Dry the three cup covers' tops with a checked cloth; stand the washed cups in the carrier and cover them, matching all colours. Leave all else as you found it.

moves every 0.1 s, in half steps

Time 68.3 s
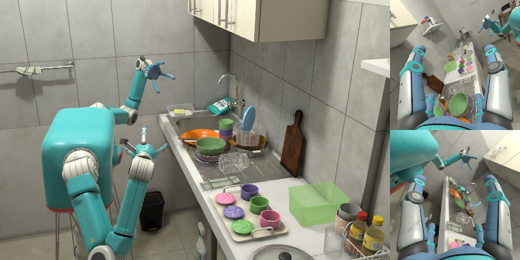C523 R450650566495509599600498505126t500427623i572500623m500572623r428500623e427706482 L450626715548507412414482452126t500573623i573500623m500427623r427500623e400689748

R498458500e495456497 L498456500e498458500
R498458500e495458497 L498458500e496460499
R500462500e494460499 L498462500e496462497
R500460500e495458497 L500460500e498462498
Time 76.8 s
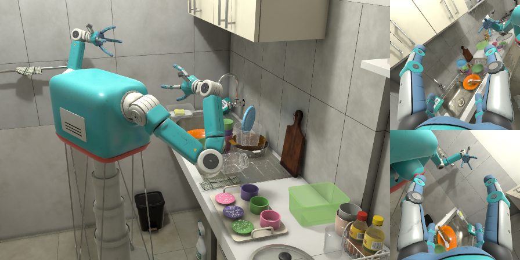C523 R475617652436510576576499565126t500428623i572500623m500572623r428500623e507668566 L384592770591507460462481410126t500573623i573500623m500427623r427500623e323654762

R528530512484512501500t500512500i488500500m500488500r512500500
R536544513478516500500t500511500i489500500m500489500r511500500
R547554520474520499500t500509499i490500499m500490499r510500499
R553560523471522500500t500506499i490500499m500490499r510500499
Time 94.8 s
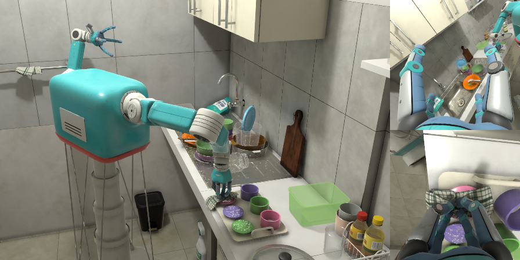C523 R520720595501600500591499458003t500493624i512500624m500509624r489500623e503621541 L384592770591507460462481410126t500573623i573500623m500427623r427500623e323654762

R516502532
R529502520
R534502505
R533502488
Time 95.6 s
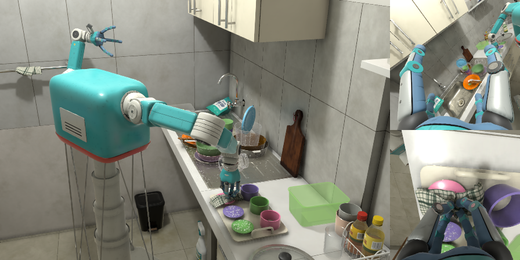C523 R529720593500600500591500458003t500493624i512500624m500509624r489500623e504622541 L384592770591507460462481410126t500573623i573500623m500427623r427500623e323654762

R468502475
R463502493
R464502507
R478502520
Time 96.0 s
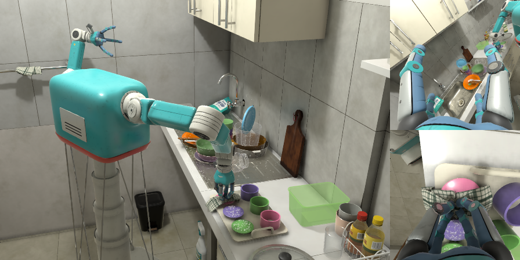C523 R522720591501600500591499458003t500493624i512500624m500509624r489500623e503618541 L384592770591507460462481410126t500573623i573500623m500427623r427500623e323654762

R495498527
R500478518
R501452506
R498424502
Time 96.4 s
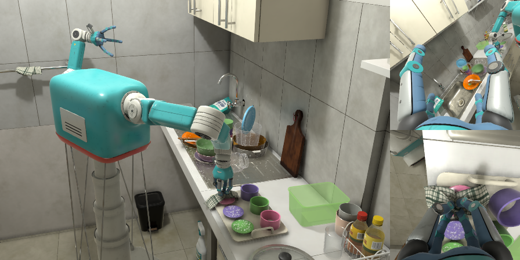C523 R522715595500600500591500458003t500493624i512500624m500509624r489500623e504615542 L384592770591507460462481410126t500573623i573500623m500427623r427500623e323654762

R498410498
R503412484500500502500e484342580
R511422465e467372565
R524448440
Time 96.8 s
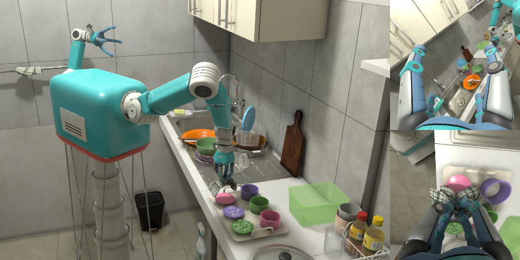C523 R523697592500600500591500458003t500493624i512500624m500509624r489500623e500584557 L384592770591507460462481410126t500573623i573500623m500427623r427500623e323654762

R531480416
R534508413
R530526420500500498500
R518554449
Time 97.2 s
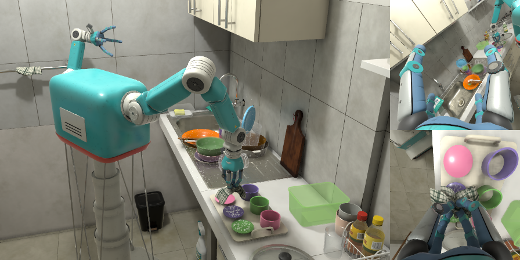C523 R530697574500600500590500457003t500493624i512500624m500509624r489500623e497582554 L384592770591507460462481410126t500573623i573500623m500427623r427500623e323654762

R507578477
R502586490
R501578496
R500558500
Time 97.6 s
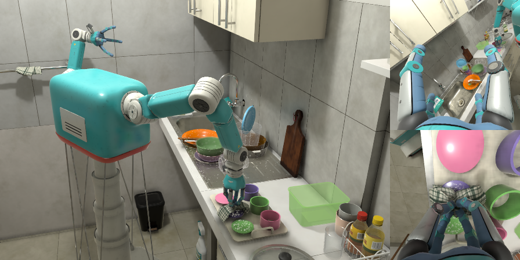C523 R531715571500600500591500458003t500493624i512500624m500509624r489500623e503599547 L384592770591507460462481410126t500573623i573500623m500427623r427500623e323654762

R500538502
R500518500500500500500m500461462
R498506500
hold
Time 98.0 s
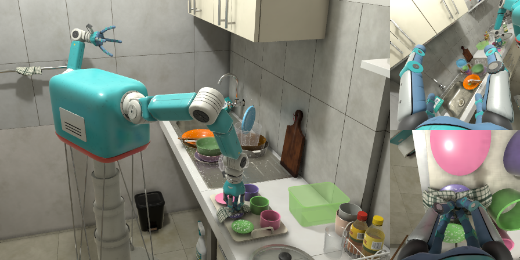C523 R531720571500600500591500457003t500493624i512500624m500509624r489500623e503604545 L384592770591507460462481410126t500573623i573500623m500427623r427500623e323654762

hold
hold
hold
R512504502
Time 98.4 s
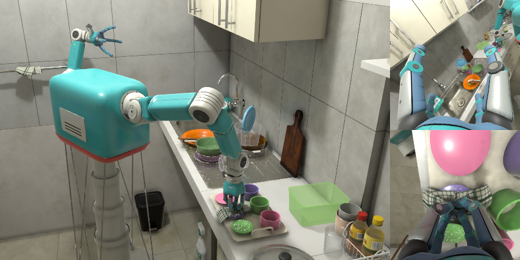C523 R531720571501600500591500458003t500493624i512500624m500509624r489500623e503604545 L384592770591507460462481410126t500573623i573500623m500427623r427500623e323654762

R524502503
R523502488
R507502473
R485502471
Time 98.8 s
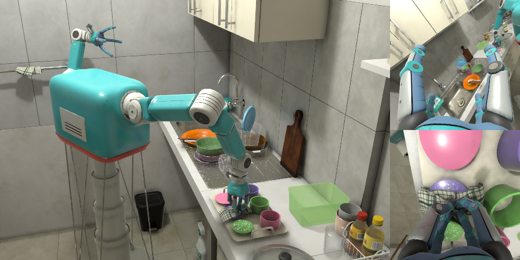C523 R535720569500600500591500458003t500493624i512500624m500509624r489500623e503605545 L384592770591507460462481410126t500573623i573500623m500427623r427500623e323654762

R470502476
R463502493
R462502509
R471502523
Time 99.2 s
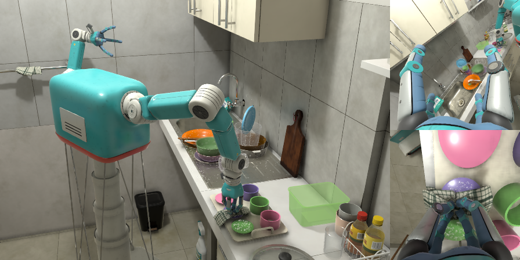C523 R528720567501600500591500458003t500493624i512500624m500509624r489500623e503602546 L384592770591507460462481410126t500573623i573500623m500427623r427500623e323654762

R484502531
R501502535
R516502532
R529502520
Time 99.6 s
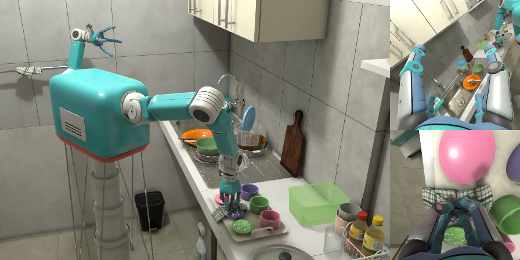C523 R528720574500600500590500457003t500493624i512500624m500509624r489500623e503605545 L384592770591507460462481410126t500573623i573500623m500427623r427500623e323654762

R535502507
R533502490
R527502475
R513502464
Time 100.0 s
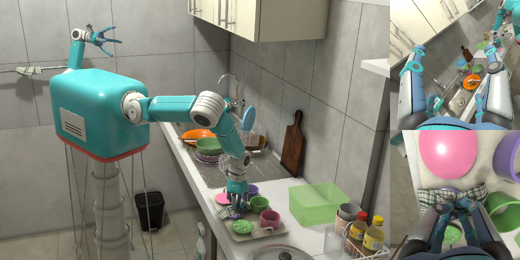C523 R535720573500600500590500457003t500493624i512500624m500509624r489500623e504607545 L384592770591507460462481410126t500573623i573500623m500427623r427500623e323654762

R496502460
R480502465
R468502475
R461502492
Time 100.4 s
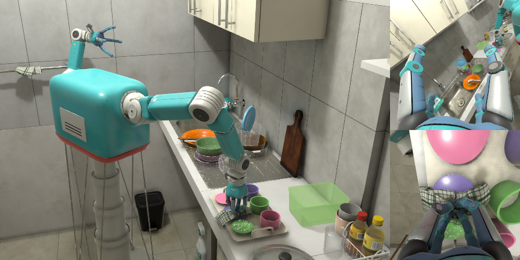C523 R532720567501600500591500458003t500493624i512500624m500509624r489500623e503603546 L384592770591507460462481410126t500573623i573500623m500427623r427500623e323654762

R462502509
R478502520
R495498527
R502478521
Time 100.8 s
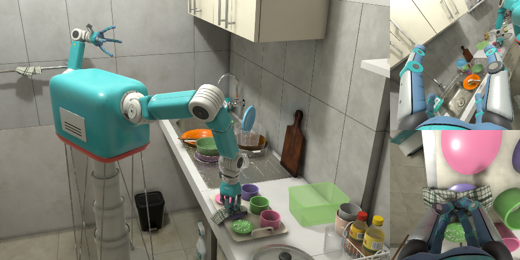C523 R528720569500600500591500458003t500493624i512500624m500509624r489500623e503602546 L384592770591507460462481410126t500573623i573500623m500427623r427500623e323654762

R500452508
R500426502
R498410498
R505410483
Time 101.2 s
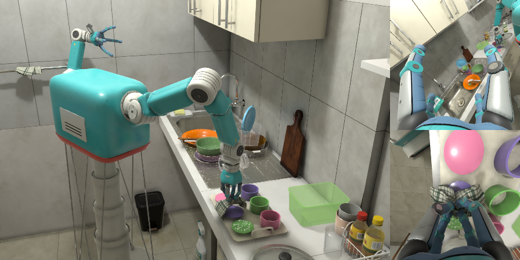C523 R528705571500600500591500458003t500493624i512500624m500509624r489500623e500587553 L384592770591507460462481410126t500573623i573500623m500427623r427500623e323654762

R513420464
R522450439
R530482420
R533508415
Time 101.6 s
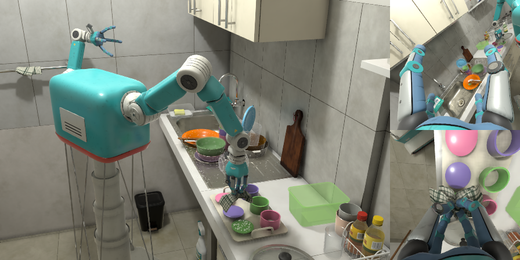C523 R532694559500600501590500457003t500493624i512500624m500509624r489500623e493580551 L384592770591507460462481410126t500573623i573500623m500427623r427500623e323654762

R530526422
R518556449
R509580475
R502584492
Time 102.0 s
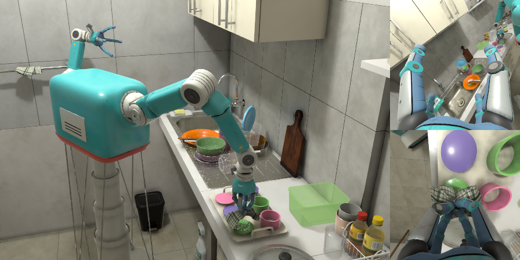C523 R537706547500600501591501458003t500493624i512500624m500509624r489500623e498592546 L384592770591507460462481410126t500573623i573500623m500427623r427500623e323654762

R500576498
R500558500
R498540500
R500520500
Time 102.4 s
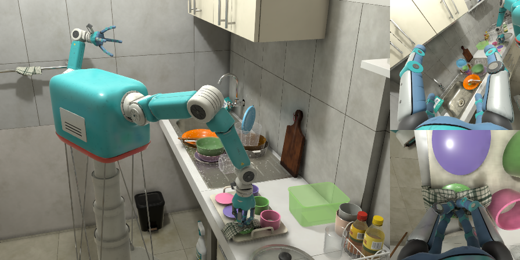C523 R537720547500600500591500458003t500493624i512500624m500509624r489500623e502603544 L384592770591507460462481410126t500573623i573500623m500427623r427500623e323654762

hold
hold
hold
hold
R511504504
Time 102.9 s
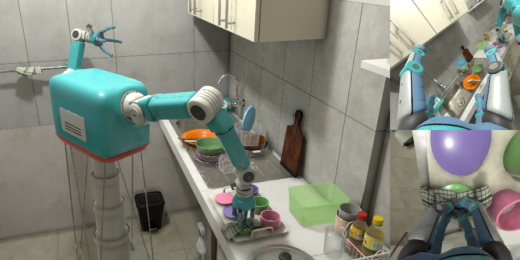C523 R537720547500600500591500457003t500493624i512500624m500509624r489500623e502603544 L384592770591507460462481410126t500573623i573500623m500427623r427500623e323654762

R524502505
R520502490
R507502475
R487502471
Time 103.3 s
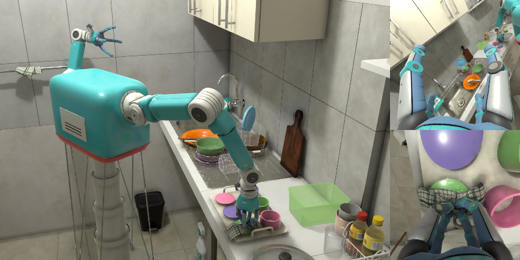C523 R541720545500600500591500457003t500493624i512500624m500509624r489500623e503605544 L384592770591507460462481410126t500573623i573500623m500427623r427500623e323654762

R472502478
R463502493
R462502509
R471502523
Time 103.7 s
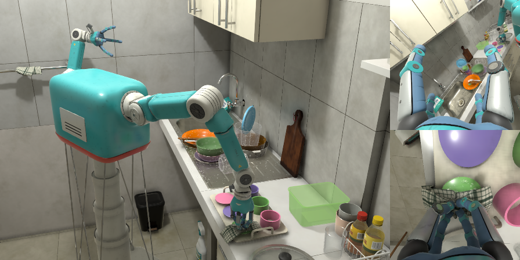C523 R535720544500600500591500458003t500493624i512500624m500509624r489500623e502602544 L384592770591507460462481410126t500573623i573500623m500427623r427500623e323654762

R483502533
R499502536
R514502533
R528502522
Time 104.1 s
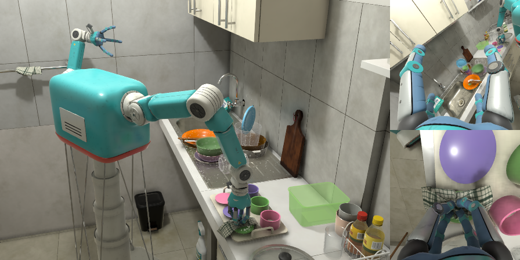C523 R534720551500600500591500458003t500493624i512500624m500509624r489500623e502602545 L384592770591507460462481410126t500573623i573500623m500427623r427500623e323654762

R535502507
R535502491
R527502475
R511502465
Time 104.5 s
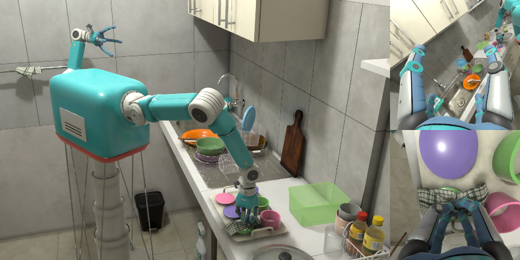C523 R541720549500600500591500458003t500493624i512500624m500509624r489500623e503605545 L384592770591507460462481410126t500573623i573500623m500427623r427500623e323654762

R496502460
R480502465
R468502477
R460502494
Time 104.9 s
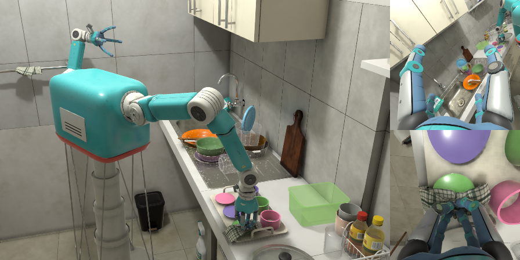C523 R538720543500600500591500458003t500493624i512500624m500509624r489500623e502603544 L384592770591507460462481410126t500573623i573500623m500427623r427500623e323654762

R464502509
R479502522
R494498529
R500474520
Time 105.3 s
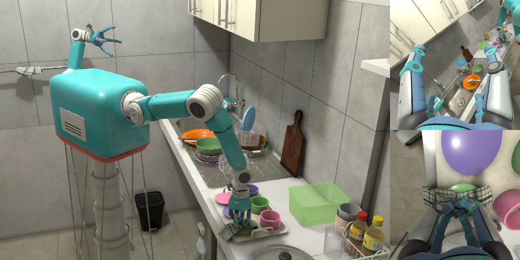C523 R534720547500600500591500458003t500493624i512500624m500509624r489500623e502601545 L384592770591507460462481410126t500573623i573500623m500427623r427500623e323654762

R501444506
R500412502
R498398500
R498410500
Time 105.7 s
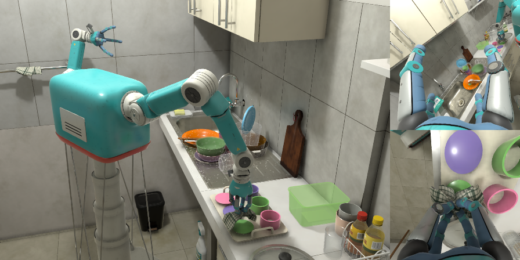C523 R534703548500600500591500458003t500493624i512500624m500509624r489500623e496587548 L384592770591507460462481410126t500573623i573500623m500427623r427500623e323654762

R500432500
R500462500
hold
hold
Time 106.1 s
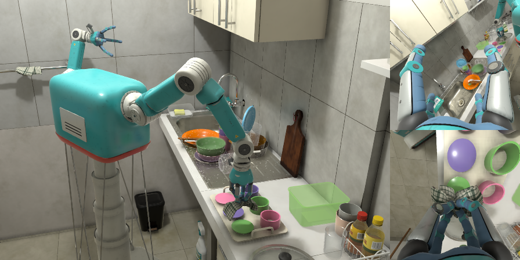C523 R534694548500600500591500458003t500493624i512500624m500509624r489500623e492581549 L384592770591507460462481410126t500573623i573500623m500427623r427500623e323654762

hold
hold
hold
hold
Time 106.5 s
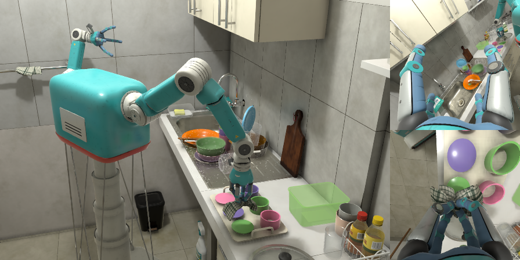C523 R534694548500600500591500458003t500493624i512500624m500509624r489500623e492581549 L384592770591507460462481410126t500573623i573500623m500427623r427500623e323654762

hold
hold
hold
hold
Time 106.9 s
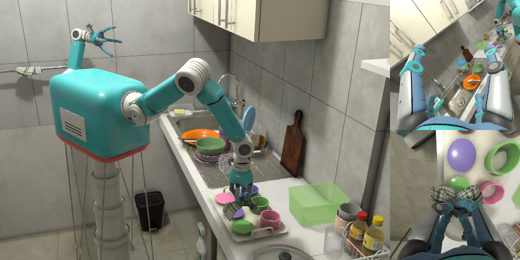C523 R534694548500600500591500458003t500493624i512500624m500509624r489500623e492581549 L384592770591507460462481410126t500573623i573500623m500427623r427500623e323654762

hold
Re496504491
hold
R498498512e495504493
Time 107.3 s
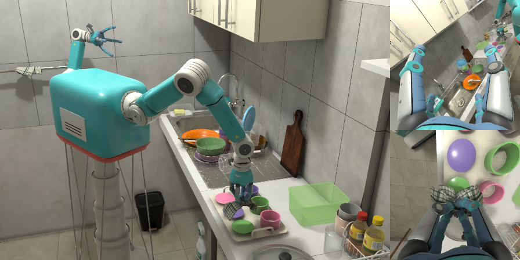C523 R534694548500600500591500458003t500493624i512500624m500509624r489500623e492582548 L384592770591507460462481410126t500573623i573500623m500427623r427500623e323654762

R495498536e498500500
R491498564
R487496587
R484496599
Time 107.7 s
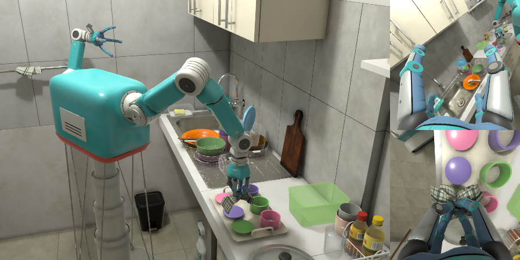C523 R532694561500600500591500458003t500493624i512500624m500509624r489500623e492581550 L384592770591507460462481410126t500573623i573500623m500427623r427500623e323654762

R485498603
R485498603
R483498603
R483498603
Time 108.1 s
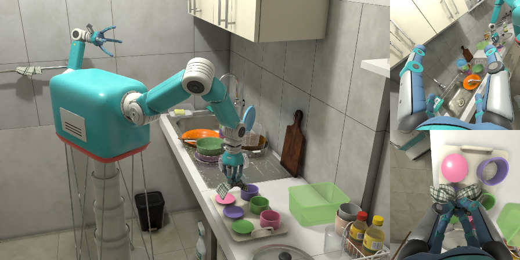C523 R529694584500600500591500458003t500493624i512500624m500509624r489500623e497583553 L384592770591507460462481410126t500573623i573500623m500427623r427500623e323654762

R483498605
R485498603502500502500
R486498599
R489496598
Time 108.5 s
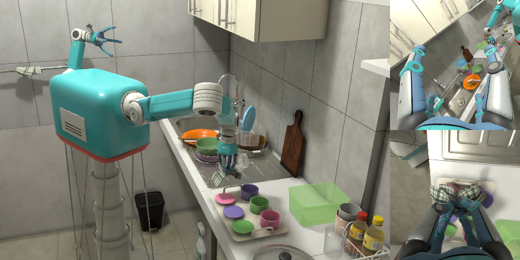C523 R526694607499600500591501458003t500493624i512500624m500509624r489500623e505605547 L384592770591507460462481410126t500573623i573500623m500427623r427500623e323654762

R488496600500500498500
R486506599
R485528593
R487554577
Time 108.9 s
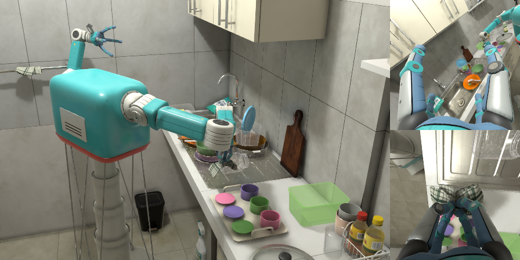C523 R524697628500600500591500458003t500493624i512500624m500509624r489500623e514636557 L384592770591507460462481410126t500573623i573500623m500427623r427500623e323654762

R491578547
R496592522
R497592505
R498580500
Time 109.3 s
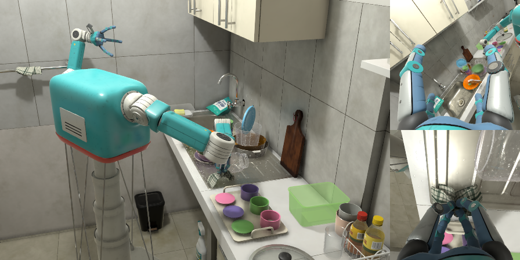C523 R522716635500600500591500458003t500493624i512500624m500509624r489500623e514652564 L384592770591507460462481410126t500573623i573500623m500427623r427500623e323654762

R498558498
R500536498t500529476i461500465m500462465r537500467
R500516498t500516487i474500481m500476481r524500482
Rt500495496i498500495m500500495r501500496
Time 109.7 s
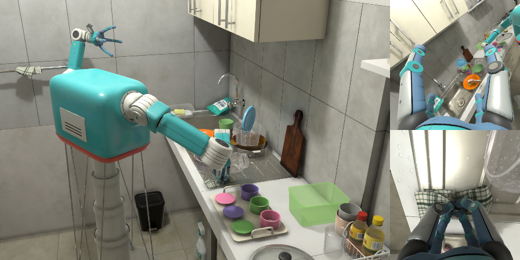C523 R523726635500600500591500458003t500493624i512500624m500509624r489500623e512657565 L384592770591507460462481410126t500573623i573500623m500427623r427500623e323654762

Rt500485499i510500499m500513499r488500500
Rt500484500i512500500m500515501r486500501
Rt500486501i513500501m500516502r485500502
Rt500495501i506500501m500507501r494500501
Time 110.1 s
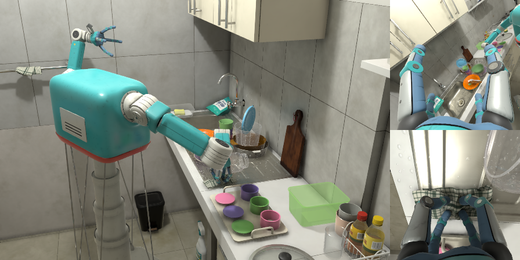C523 R523726635500600500591500458031t500477623i522500623m500521623r478500623e512657565 L384592770591507460462481410126t500573623i573500623m500427623r427500623e323654762

Ri501500500m500502500r499500500
Rt500502500m500499500
hold
Rr501500500
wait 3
R498470500t500497500i503500500m500503500r497500500
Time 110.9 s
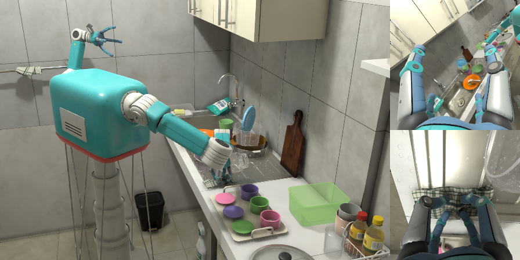C523 R523726635500600500591500458033t500477623i523500623m500523623r477500623e512657565 L384592770591507460462481410126t500573623i573500623m500427623r427500623e323654762

R498438500t500489500i511500500m500511500r489500500
R500414502t500481500i519500500m500519500r481500500
R499400506502502500500t500475500i525500500m500525500r475500500
R498398522504506499500t500480500i521500500m500521500r479500500
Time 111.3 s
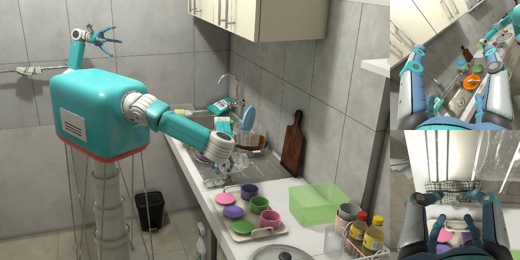C523 R523708636500600501590500457066t500460623i539500624m500539623r461500624e515648564 L384592770591507460462481410126t500573623i573500623m500427623r427500623e323654762

R498406542509512498500
R497422565515518497500
R496440581519520498500t500498500
R496454593523522496500
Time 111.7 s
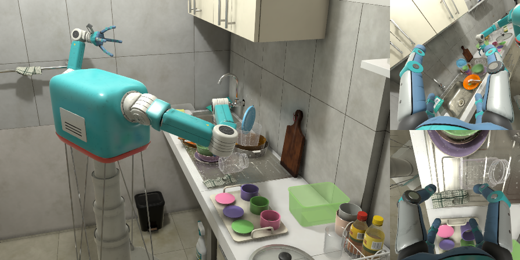C523 R522691650503599511585503447091t500448623i552500623m500552623r448500623e519647572 L384592770591507460462481410126t500573623i573500623m500427623r427500623e323654762

R497464597523524496500r499500500
R496468599523526496500i501500500
R498468600523524496500
R502470600519522498500
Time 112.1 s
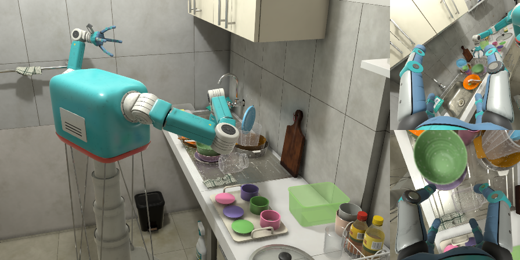C523 R522684672509596527573512433092t500447623i552500623m500552623r448500623e521652588 L384592770591507460462481410126t500573623i573500623m500427623r427500623e323654762

R506474601516520499500
R513476600512518500500
R517480599507514504500
R523484600503512505500e491480596
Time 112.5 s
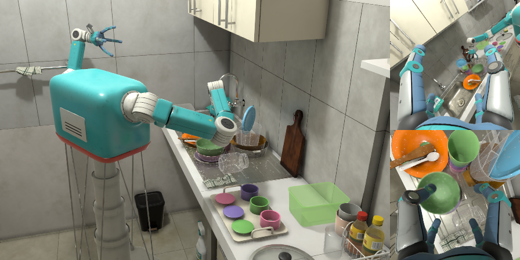C523 R525679695513593534563519425092t500447623i553500623m500552623r448500623e520653609 L384592770591507460462481409126t500573623i573500623m500427623r427500623e323654762

R529488600499510506500
R536490597495506507500
R538494593492504509500
R535498578492502509500
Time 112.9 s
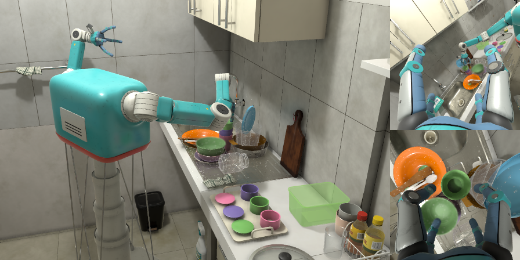C523 R532678717509595529558519421092t500447623i553500623m500552623r448500623e516645632 L384592770591507460462481409126t500573623i573500623m500427623r427500623e323654762

R529500559492500509500
R516498530495498505500
R505496507
R500498498
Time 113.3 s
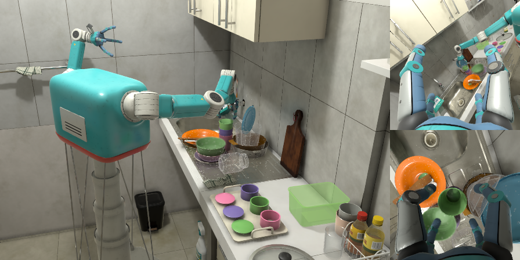C523 R536678725504597525558518420092t500447623i553500623m500552623r448500623e510638644 L384592770591507460462481410126t500573623i573500623m500427623r427500623e323654762

hold
R498500498
R495516497
R491534494t500503500i497500500m500497500r503500500
